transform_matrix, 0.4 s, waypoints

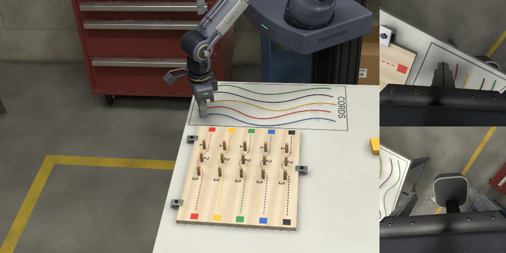R 438 78 1057, 0 0 -100, 0 -100 0, 110. L 555 371 873, 0 0 -100, -20 -98 0, 1. Camera 1081 1672 1973, -27 -73 -63, -91 41 -8
right matrix: 1.000 0.001 -0.002 0.438 0.001 -1.000 -0.002 0.078 -0.002 0.002 -1.000 1.057; gripper: 0.110
left matrix: 0.980 -0.197 -0.002 0.555 -0.197 -0.980 -0.002 0.371 -0.002 0.002 -1.000 0.873; gripper: 0.001

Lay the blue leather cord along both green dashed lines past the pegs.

right matrix: 1.000 0.001 -0.001 0.439 0.001 -1.000 -0.001 0.077 -0.001 0.001 -1.000 1.057
left matrix: 0.997 0.075 0.000 0.525 0.075 -0.997 -0.003 0.428 0.000 0.003 -1.000 0.911; gripper: 0.000
